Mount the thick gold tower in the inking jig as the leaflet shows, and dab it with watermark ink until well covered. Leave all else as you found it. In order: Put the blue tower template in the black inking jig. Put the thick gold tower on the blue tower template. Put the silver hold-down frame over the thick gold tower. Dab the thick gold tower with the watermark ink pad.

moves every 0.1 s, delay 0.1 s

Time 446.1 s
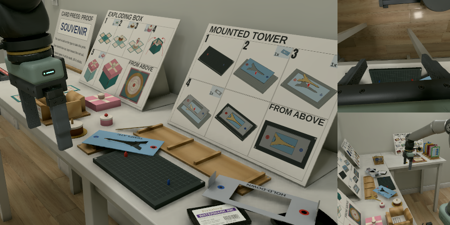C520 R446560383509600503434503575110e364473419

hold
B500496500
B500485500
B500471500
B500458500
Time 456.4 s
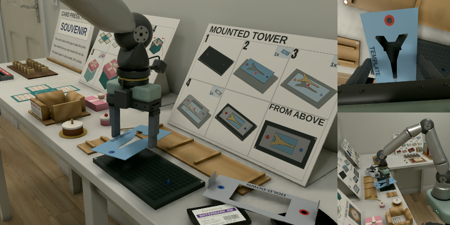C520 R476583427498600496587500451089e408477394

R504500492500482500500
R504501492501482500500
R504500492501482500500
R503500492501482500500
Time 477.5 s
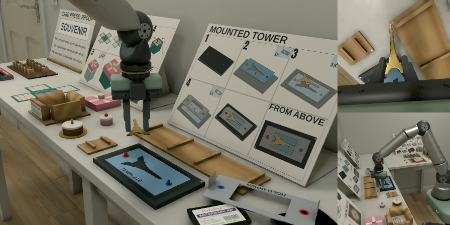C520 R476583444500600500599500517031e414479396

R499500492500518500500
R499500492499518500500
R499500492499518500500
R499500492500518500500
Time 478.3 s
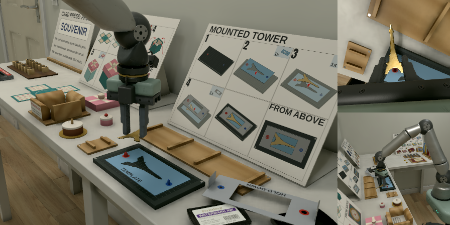C520 R476583437500600500592500462031e409477397

R499500492500518500500
R500500492500518500500
R500500492500518500500
R500500493500518500500
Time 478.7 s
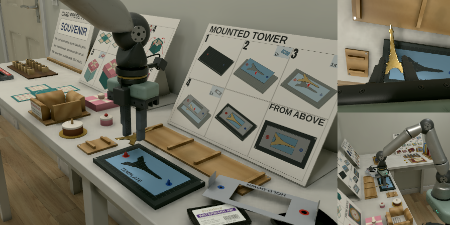C520 R475583433500600500578500438031e408477397

R500500493500518500500
R500500493500518500500
R501500493500518500500
R502500494500518500500
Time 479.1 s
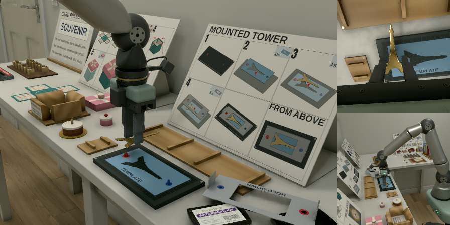C520 R475583430500600500558500419031e406476397

R502500494500518500500
R502500494500518500500
R502500494500518500500
R502500494500518500500
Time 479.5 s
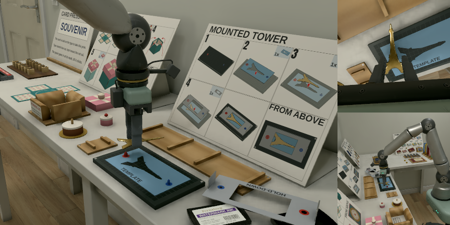C520 R476583427500600500533500406031e406476397

R502500494500518500500
R502500494500518500500
R503500494500518500500
R503500494500518500500
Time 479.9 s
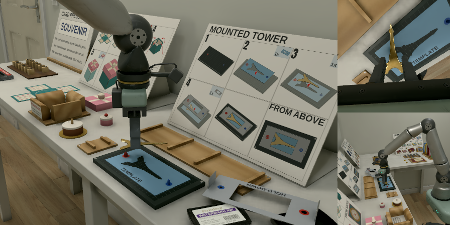C520 R477583425500600500506500400031e406476397

R502500494500518500500
R502500494500518500500
R502500494500518500500
R502500494500518500500
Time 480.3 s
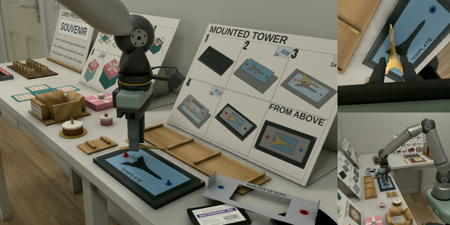C520 R478583422500600500478500402031e406476398

R502500495500518500500
R503500494500518500500
R503500494500518500500
R502500494500518500500e502500497
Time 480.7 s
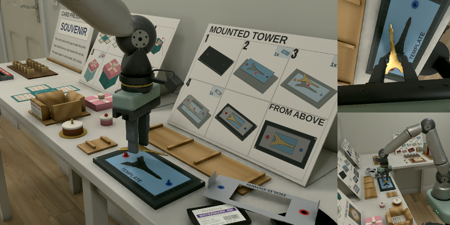C520 R479583420500600500452500412031e406476398

R502501494500518500500
R502505494500518500500
R502510496500516500500
R502514497500510500500
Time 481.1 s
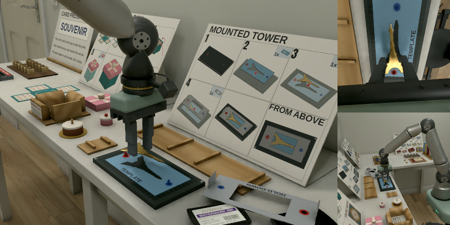C520 R480584417500600500430500429031e407476397

R500515498
R500509500
R500503500
hold
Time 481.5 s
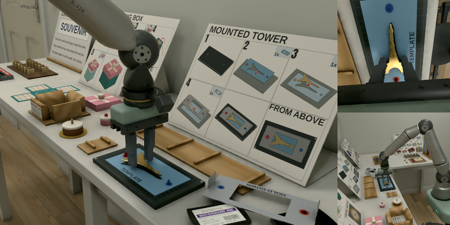C520 R480589416500600500424500435031e409477398

hold
R500502499
R500504499
R500504500
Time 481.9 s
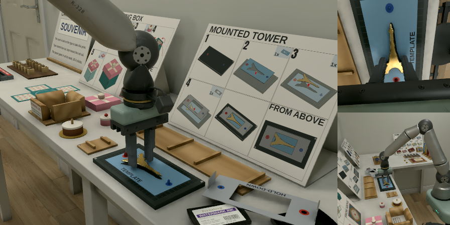C520 R480590416500600500424500435031e410478398

hold
R500500500
hold
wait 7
R499500499500500501506
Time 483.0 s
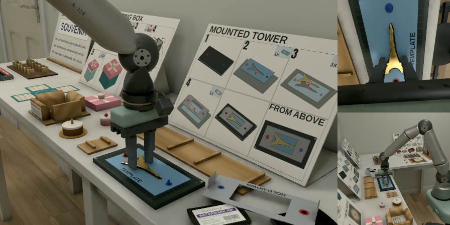C520 R480591416500600500424500435031e410478398

hold
R500500500500500500500
hold
hold
hold
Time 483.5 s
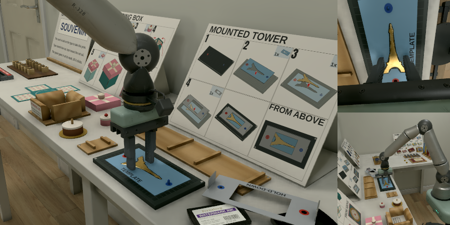C520 R480590416499600500424500435037e410478398

R500492500
R501485499500501500500
R507481496501505498500
R514481492502511497497
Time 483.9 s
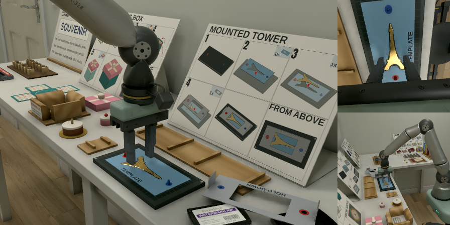C520 R481586415500600500423500436037e408477398

R517486489503515496500
R519493488504516495500
R519496488504516495500
R519497488503516495500
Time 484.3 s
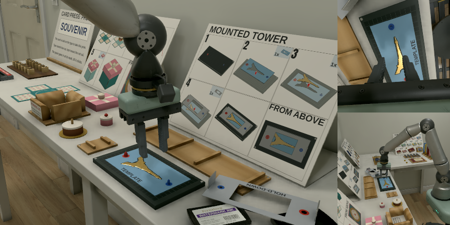C520 R488581411507600505411508455034e407476396

R520496487503516495500
R520496487503516495497
R519496488503516495500
R518496488503516495500
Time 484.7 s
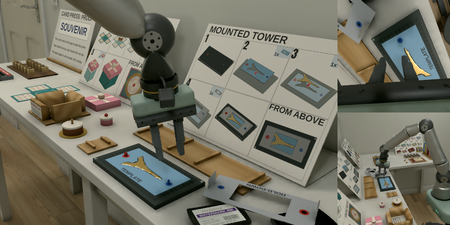C520 R497579405515599507404516479031e409477395

R518496487503515495500
R519496487504516496500
R520496487504516495500
R520496487503516495497
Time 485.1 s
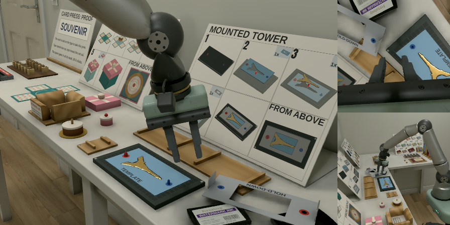C520 R505578400524597507403523504031e411478395

R519495487503516495500
R519496487503516495497
R519496487503516495500
R519496487503516495500
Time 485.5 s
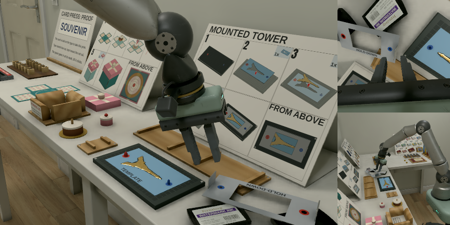C520 R514576394532595505409530529026e414479395

R516496489503513496500
R511498491502510497500
R506499495501506498500
R502499499
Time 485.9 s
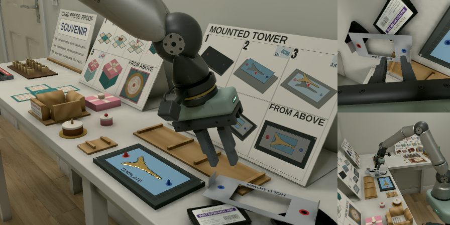C520 R520574389538593502417533546026e416481396

hold
hold
R498504502500500504500
R496507505499500509500
R495510508499500514500
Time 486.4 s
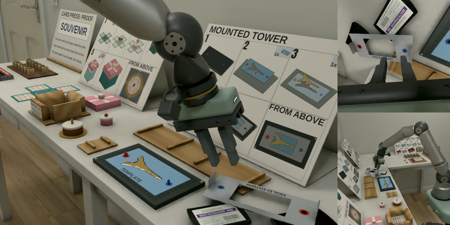C520 R520575389536593502417531546026e417481396

R494512509499501516500e521514504
R494513509498501517500
R493513508498501517500
R494515508499501514500
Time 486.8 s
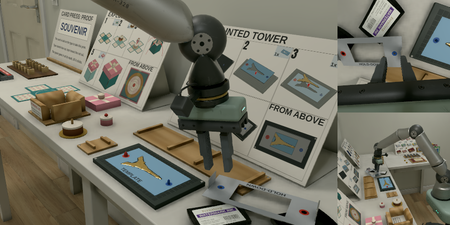C520 R517580393514599499413513547026e426487399

R495517505500500511500
R497516503500500506500
R499512501
R500506500
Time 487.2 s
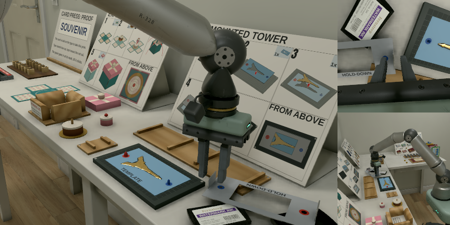C520 R515587396497600498412498547026e433493401

hold
hold
R500500500500500500474
hold
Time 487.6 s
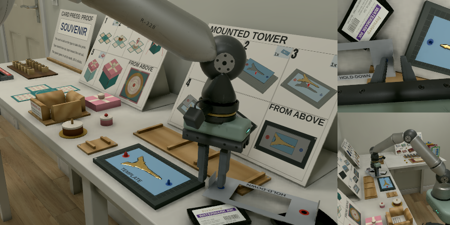C520 R515588396497600498412498547026e434494401

hold
hold
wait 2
R500492500
R499484500500499500500
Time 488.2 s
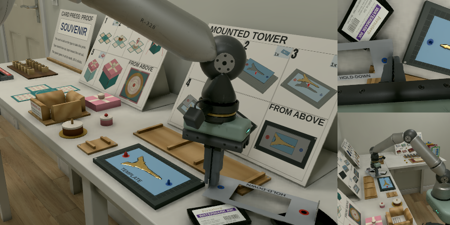C520 R515588396497600498412498547001e434494401

R495482497500493500500
R491485494500486500500
R488491492500483500500
R488496493500482499500
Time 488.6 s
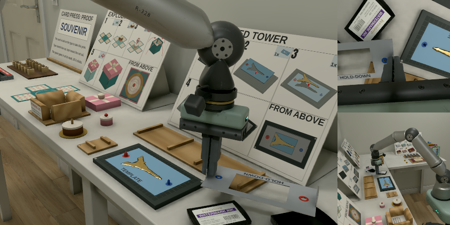C520 R513582394497600498407498538001e430491399

R488499492500482500500
R488499492500483500500
R488499492500483500500
R488499492500482500500
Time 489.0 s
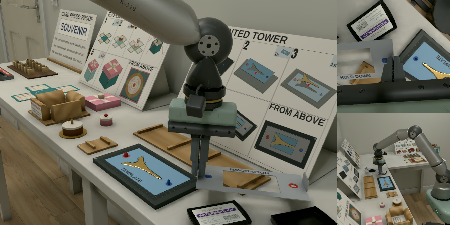C520 R508581391498600498401498511001e426487396

R488499492500482500500
R488499493500483500500
R488499493500483500500
R490499493500483499500
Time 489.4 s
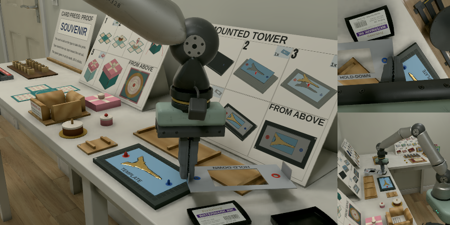C520 R502581388498600498401497484001e422484394

R491499494501482499500
R492499494501482500500
R494500495500483500500
R496500496500483500500
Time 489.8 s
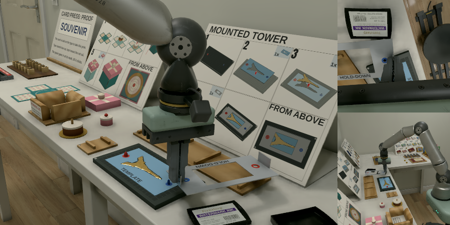C520 R498580385499600498410498457001e418481391

R497499496500482500500
R498499497500482500500
R498500497501483500500
R499500498501483500500
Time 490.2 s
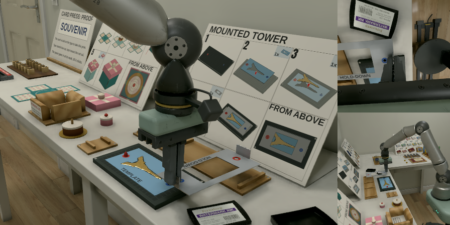C520 R497580383499600497425497434001e417481389

R499500498501483499500
R499500497500482499500
R499500497500482500500
R500500498501483500500
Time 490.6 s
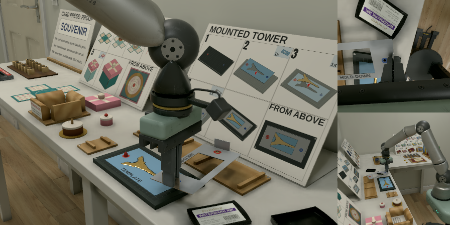C520 R496581382500600498445498416001e416480388

R500500499501483500500e500500492
R499500501500482500500
R500500502500482500500
R501500504501482500500
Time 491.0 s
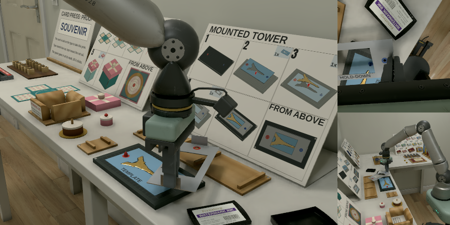C520 R496581381500600498470498405001e416480385

R501500505501483500500
R501500506501483500500
R501500508501483500500
R501500508501482500500
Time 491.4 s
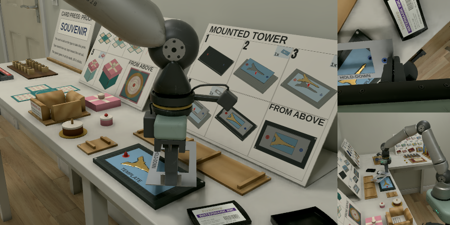C520 R496581384500600499497499400001e416480384

R502500510501482500500
R502500510501483500500
R502500510501483500500
R502500509500482500500
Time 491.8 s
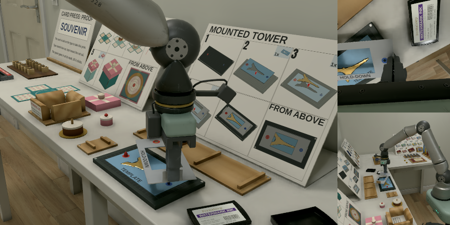C520 R497581388500600499524499403001e417481384

R502500509500482500500
R502500510501483500500
R501501510501483500500
R501503509501483500500
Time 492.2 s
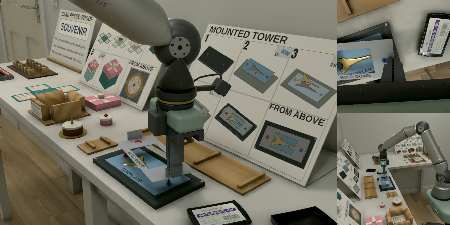C520 R498581392500600499549500413001e418481384

R501508506501488500500
R501512503501495500500
R500509502
R500502500500500500500
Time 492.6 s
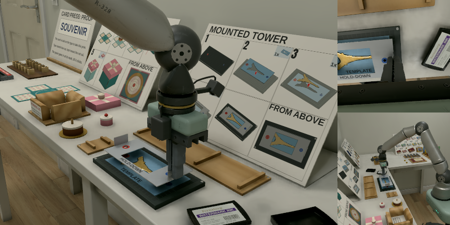C520 R498585395500600500564500423001e420483384

R500500500
hold
R500500500500499501500
R500503500500499502500
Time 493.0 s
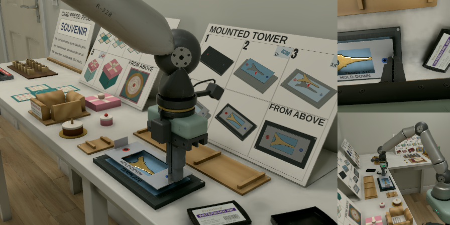C520 R498586395500600500564500423001e420483384

R500507501500500502500
R500508500
R500507500
hold
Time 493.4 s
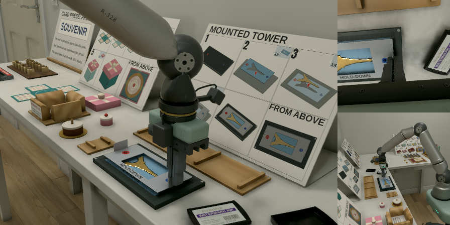C520 R498588395498600499565500424001e422484384

hold
hold
R500500500500500500510
R500500500500500500508
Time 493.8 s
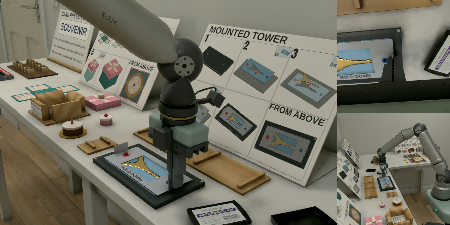C520 R498589395499600499565500424001e422484384

hold
hold
hold
hold
R500492500
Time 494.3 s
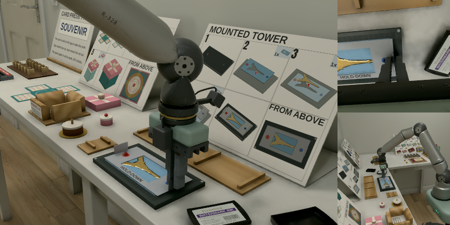C520 R498589395499600499565500424008e422484384

R500485499501500500512
R504482493502503496500
R508485487504507491513
R509490484506508489500
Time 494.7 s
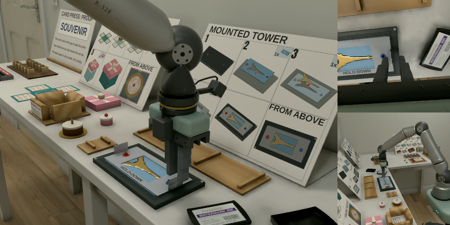C520 R500583393503600501562499422032e419482383

R509496482507508488513
R510499481507509487500
R510499481507509488513
R511499481507509488500
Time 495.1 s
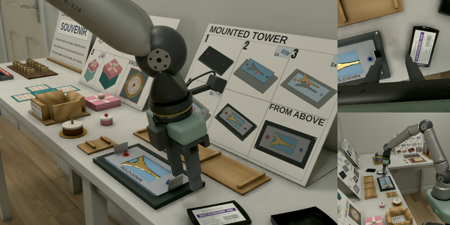C520 R504581385522597510551498414058e413479379

R511498480506510487514
R510498480506510487500
R509498481507509487507
R508498483506508489500
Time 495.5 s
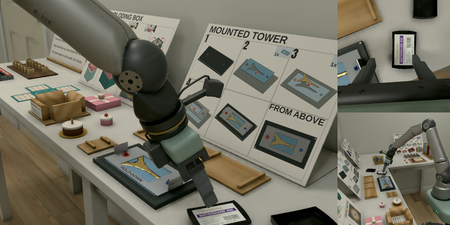C520 R508581376542590515537498407080e409478375

R506498487504506492500
R504499493502503496500
hold
hold
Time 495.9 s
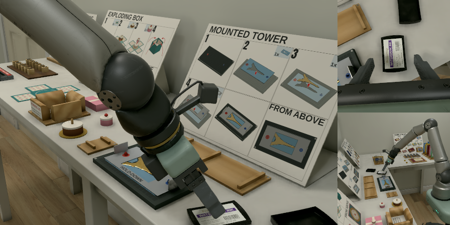C520 R511580371551584516530500405080e407478370

hold
R503506502
R508513503
R512519504
R514521504501500499500
